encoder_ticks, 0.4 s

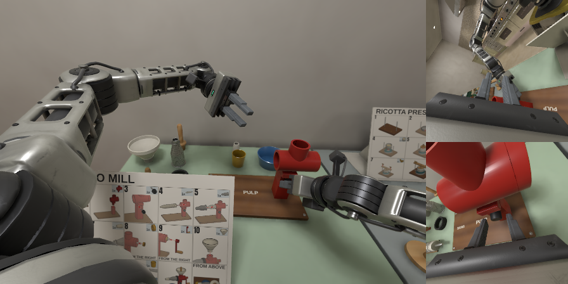R joints 90 12 -110 89 -126 31 -110, 518 111 109, 44 58 -69, 59 -77 -26, 41. L joints 102 62 -105 73 -9 94 11, 440 249 319, -26 -93 -27, -19 32 -93, 23. Torso joints 466. Base. Head 41 34. Camera 107 58 498, 63 54 -56, 66 -75 0
3070,2188,794,3063,616,2400,801,41,3209,2749,848,2879,1946,3118,2176,23,466,0,0,2048,2515,2434

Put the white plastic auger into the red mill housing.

3131,2278,811,3195,650,2471,839,41,3214,2948,865,3032,1794,3089,2002,23,466,0,0,2048,2514,2434
